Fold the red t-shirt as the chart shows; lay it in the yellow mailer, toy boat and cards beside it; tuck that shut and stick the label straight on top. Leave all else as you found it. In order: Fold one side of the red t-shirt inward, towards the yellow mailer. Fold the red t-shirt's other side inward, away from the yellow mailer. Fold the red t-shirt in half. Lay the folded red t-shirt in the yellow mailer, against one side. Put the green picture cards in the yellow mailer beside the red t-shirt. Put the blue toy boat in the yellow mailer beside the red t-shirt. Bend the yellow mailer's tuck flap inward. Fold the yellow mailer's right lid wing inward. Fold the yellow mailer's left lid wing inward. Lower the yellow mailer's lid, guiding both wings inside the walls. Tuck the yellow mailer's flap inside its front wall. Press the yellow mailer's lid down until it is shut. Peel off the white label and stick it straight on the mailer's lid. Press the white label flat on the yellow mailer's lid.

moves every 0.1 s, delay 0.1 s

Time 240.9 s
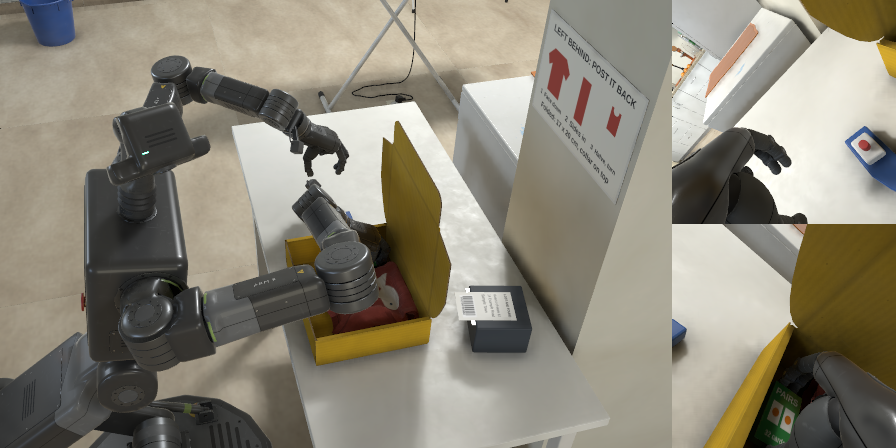C541 R514793553502600500597498525062t515507625i524583625m507583625r490543556l478542551e504724471 L493774613497599513403500475051t515486625i524420626m506420625r490460566l479461559e403731642

hold
R499499499
hold
hold
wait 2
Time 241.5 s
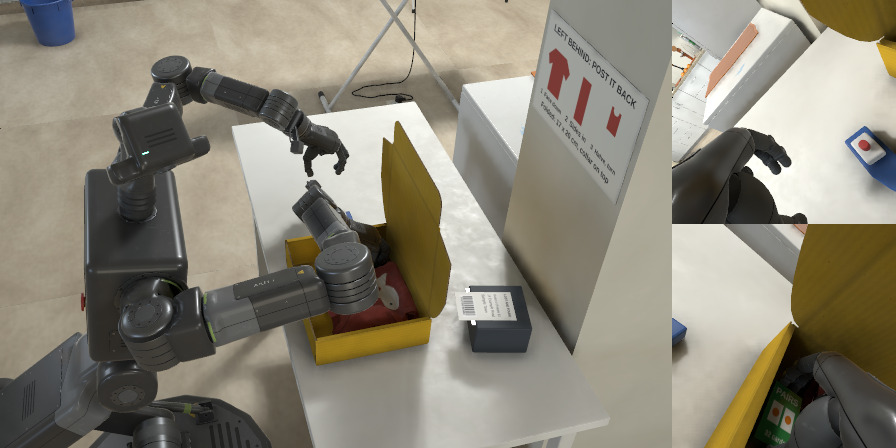C541 R514793553502600500597498525062t516506625i524583625m507583625r490543556l478542551e504724471 L493774613497599513403500475051t515486625i524420626m506420625r490460566l479461559e403731642

hold
R499499498t501508500i500496500m500496500
Rt500502500i500499500m500499500
Rt500499500i500501500m500501500
Rt500498500i500501500m500501500
Rt500498500i500502500m500502500
R499499499t500498500i500503500m500503500
Rt500497500i500504500m500504500
Rt500498500i500505500m500505500r500498503l500498503
Rt499500500r500497504l500499503
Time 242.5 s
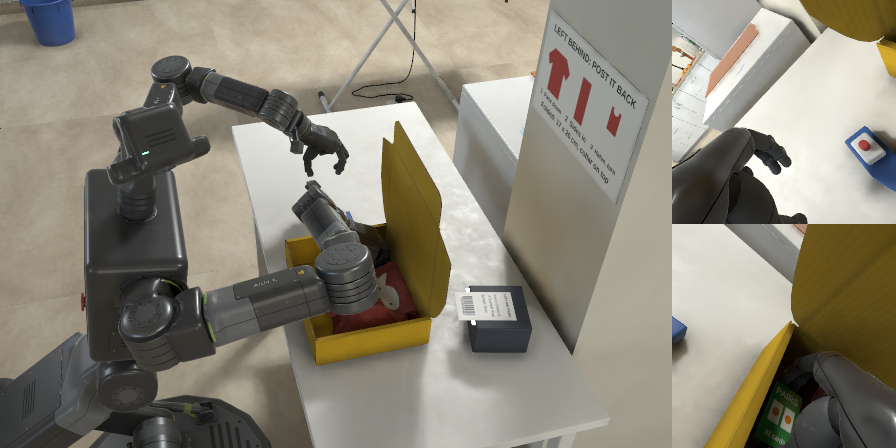C541 R514794553502600500597498525072t516502625i524589625m507589625r490543556l478542551e504724471 L493774613497599513403500475051t515486625i524420626m506420625r490460566l479461559e403731642

Rr500499505l500499503
Rr500499503l501498504
hold
R499499499r500500502l501499503
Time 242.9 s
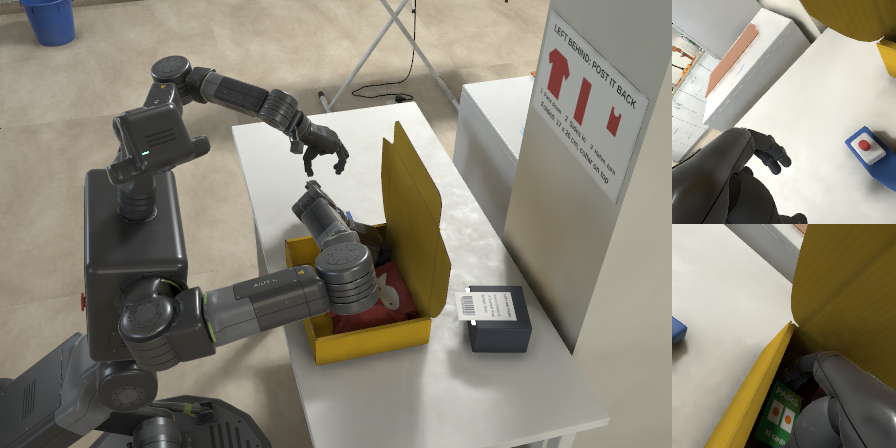C541 R514794553502600500597498525073t515503625i524591625m507591625r490540561l478539556e504724471 L493774613497599513403500475051t515486625i524420626m506420625r490460566l479461559e403731642

R498499499r500500502l501499502
Rr500500502l500500502
Rr500500502l500500502
Rr500500502
Rr500500502
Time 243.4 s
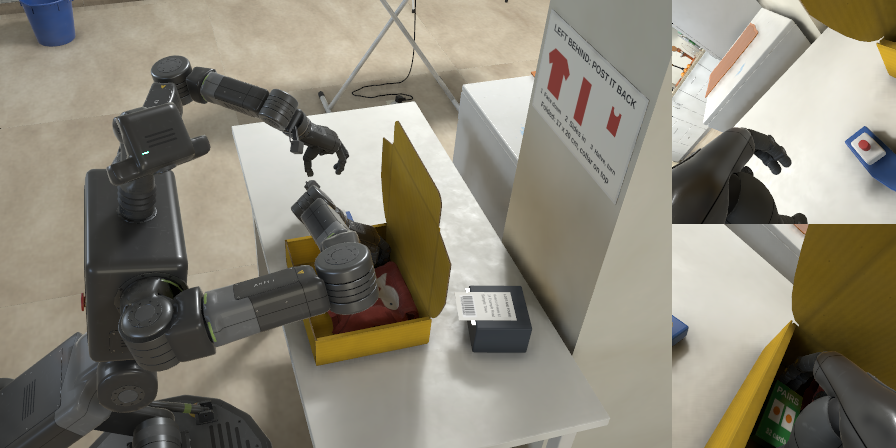C541 R514794553502600500597498525073t515503625i524591625m507591625r490540565l479539559e504724471 L493774613497599513403500475051t515486625i524420626m506420625r490460566l479461559e403731642

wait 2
R499494498
R499487498
R499481498500499500500
R499480498
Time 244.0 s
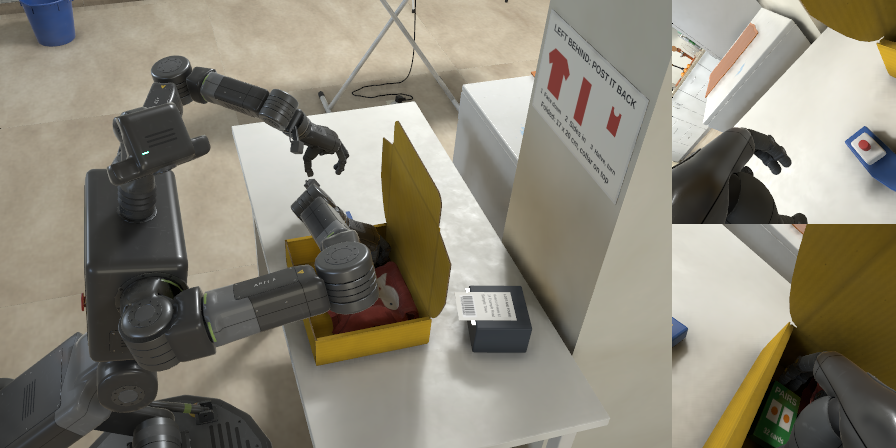C541 R513792553502600500597498525073t515503625i524591625m507591625r490540566l479539559e504723471 L493774613497599513403500475051t515486625i524420626m506420625r490460566l479461559e403731642

R499478497 L500499498
R498474497 L501499496
R497470496e497483495 L502499494
R496469494e496480493 L502499492
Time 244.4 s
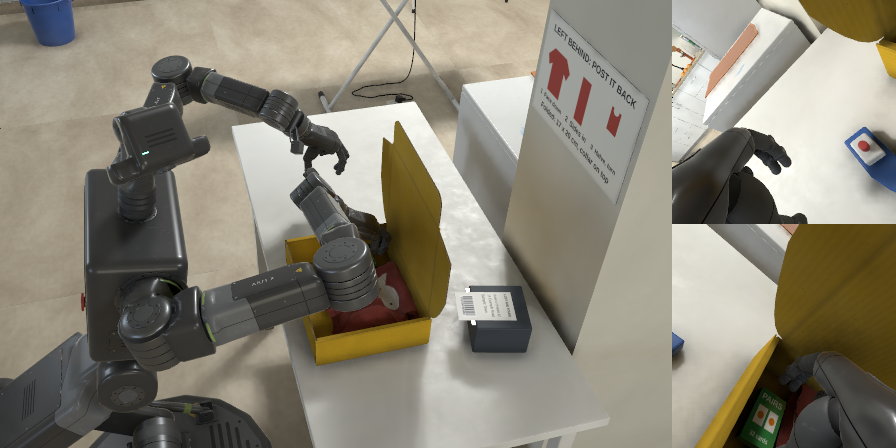C541 R513782552502600500597498525073t515503625i524591625m507591625r490540566l479539559e503717468 L493774612497599513403500474051t515486625i524420626m506420625r490460566l479461559e404730642

R497469491 L503499490
R497469487 L503500489
R497475478500499500500 L504502487
R498479468500497501500 L505502484
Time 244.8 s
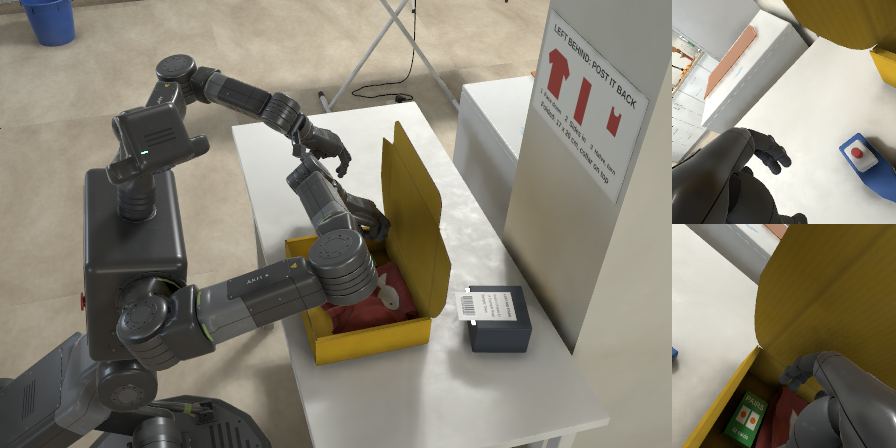C541 R512770549502600500597498525073t515503625i524591625m507591625r490540566l479539559e502711463 L494775609497599513403500475051t515486625i524420626m506420625r490460566l479461559e408729642

R499484460500497501500 L506503482
R499486457500497501500e498494457 L507503481
R499488457e496494455 L507504481
R499489457500498500500e494497456 L506504481
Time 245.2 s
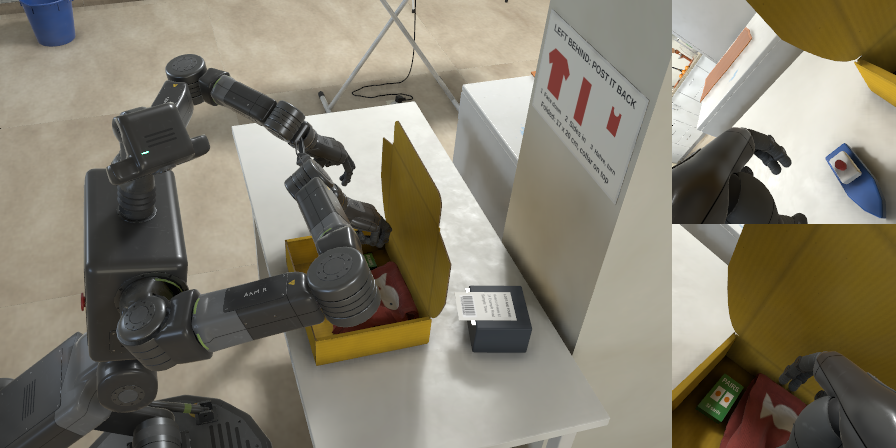C541 R512764533501600501596499529073t515503625i524591625m507591625r490540566l479539559e502708445 L497776602497599513403500475051t515486625i524420626m506420625r490460566l479461559e415729641

R499490457499498501500e493501456 L506505482
R499489457499498501500e490500454 L506504482
R499490457500498501500 L506504482
R499489458500497500500 L506503481
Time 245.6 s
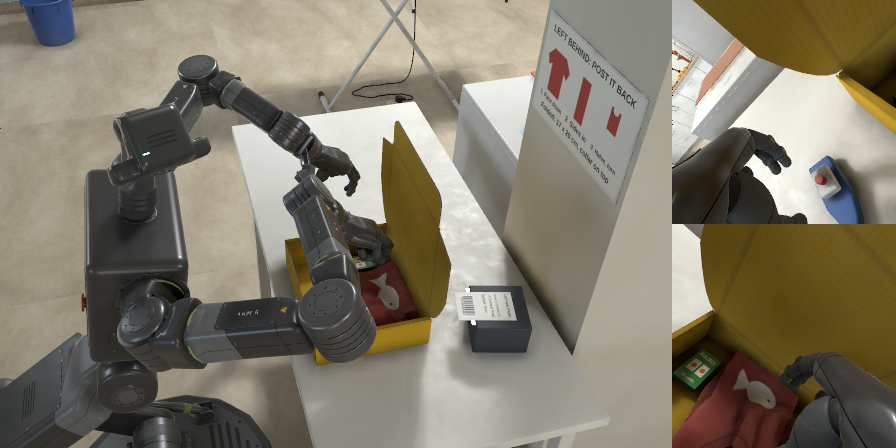C541 R511760517500600500595500532073t515503625i524591625m507591625r490540566l479539559e498708427 L500779595497599513403500475051t515486625i524420626m506420625r490460566l479461559e422728639

R499492469 L505503486
R499495485
L500499499
R499499501
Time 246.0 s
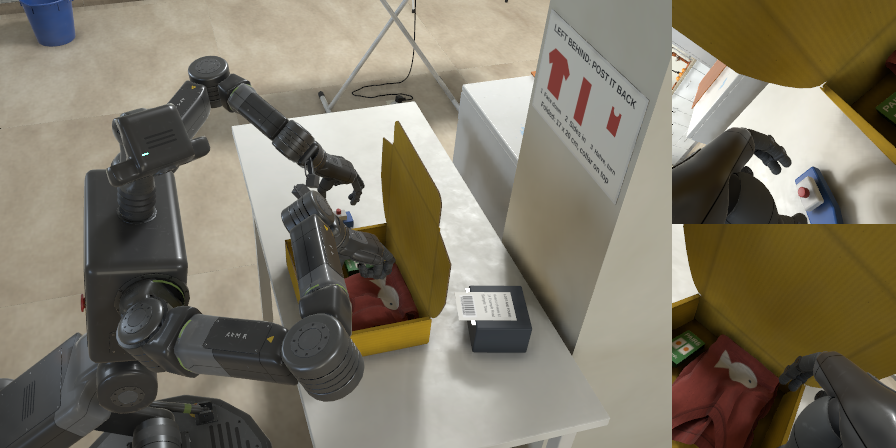C541 R511758506500600500594500534073t515503625i524591625m507591625r490540566l479539559e495710419 L502780591496599514403500475051t515486625i524420626m506420625r490460566l479461559e426728637

hold
hold
hold
hold
L499499499
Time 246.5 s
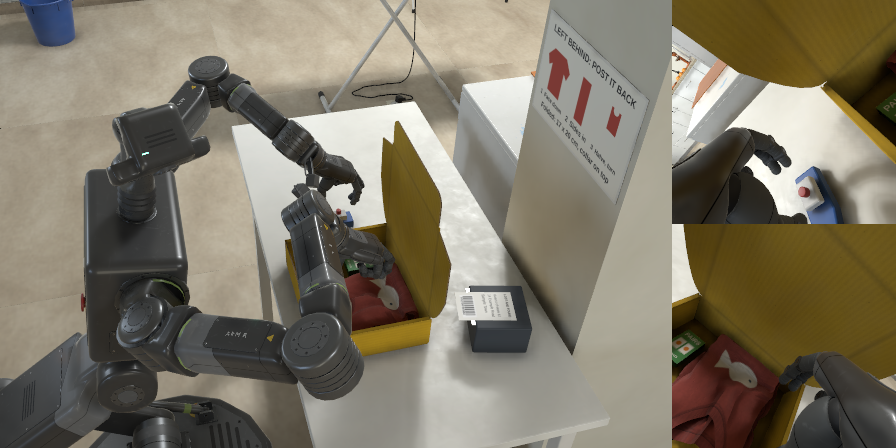C541 R511758507500600500594500534073t515503625i524591625m507591625r490540566l479539559e495710419 L501780591497599513403500475051t515486625i524420626m506420625r490460566l479461559e426728637

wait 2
L500503499
L500508499
L500512499499500500500
L500512499
L500512499
